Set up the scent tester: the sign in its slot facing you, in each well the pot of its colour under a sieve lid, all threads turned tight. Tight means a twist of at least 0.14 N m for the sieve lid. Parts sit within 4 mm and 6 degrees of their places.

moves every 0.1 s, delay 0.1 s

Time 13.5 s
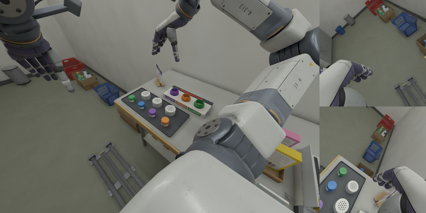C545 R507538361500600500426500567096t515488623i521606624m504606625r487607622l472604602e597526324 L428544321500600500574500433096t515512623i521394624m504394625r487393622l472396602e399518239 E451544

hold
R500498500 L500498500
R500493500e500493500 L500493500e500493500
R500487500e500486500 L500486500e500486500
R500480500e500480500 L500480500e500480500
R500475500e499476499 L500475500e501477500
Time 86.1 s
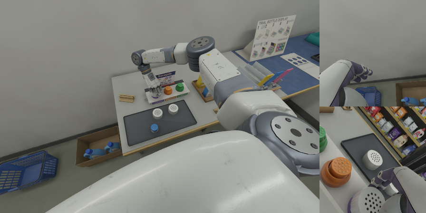C557 R495634365500600500539500408053t516512624i524580625m506580625r490541557l479540552e543560344 L392539282500600500573500431096t515512623i521394624m504394625r487393622l472396602e366527204 E474557

R499500499500552500500
R499500499500552501500
R500500499500552501500
R500500499500551500500
R499500499500548500500
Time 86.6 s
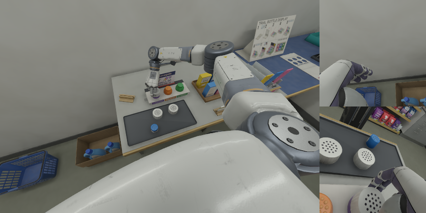C557 R495634365500600500450500413053t515512624i524580625m506580625r490542556l478541551e565561342 L392539282500600500573500431096t515512623i521394624m504394625r487393622l472396602e365527204 E474557

R499500499500543500500
R499500500500536501500
R499500500500528501500
R499500500500522501500
R499500501500517500500t506519498i498493500r500501499l500501499
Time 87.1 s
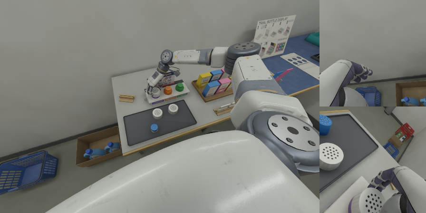C557 R495634365500600500411500455052t510512624i525579625m507580625r490542556l478541551e580560338 L391539282500600500573500431096t515512623i521394624m504394625r487393622l472396602e365527204 E474557

R499500501500510500500t509519498m499492499
Rt511520498i498492499
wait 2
Rt506510500i499496500m500497500
R500499498t499500500i500500501m501500500
R500498498t500498500i500502500m500502500
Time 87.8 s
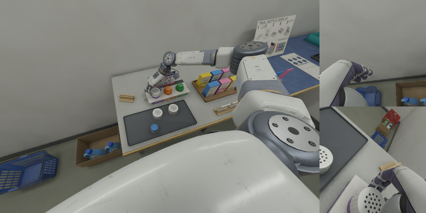C557 R494634365500600500407500463054t509510624i524580626m507579625r490543555l478542550e582559338 L392539282500600500573500431096t515512623i521394624m504394625r487393622l472396602e366527204 E474557

R500496499t500496500i500504500m500504500
R500491500t502491500i500511500m500511500r500499502l500499501
R501487499500499500500t504482500i500517500m500517500r500498506l501498505
R501484495500491500500t504487500r500499505l500499504
R502484489500480500500t503494500r500497504l501498506
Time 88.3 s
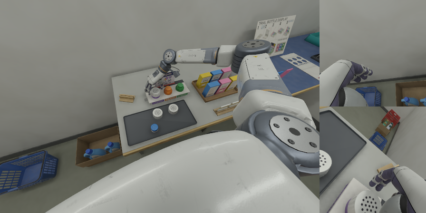C557 R495629364500600500409500459087t513494624i524596626m506596626r490541560l478540554e582557338 L392539282500600500573500431096t515512623i521394624m504394625r487393622l472396602e366527204 E474557

R501487482500467500500t502501500i499502499r500499505e484495507
R502493476500458499500m500501500l501499504
R502498473500453499500r500501503
R503499473499452500500
R503501473499452500500r500500501
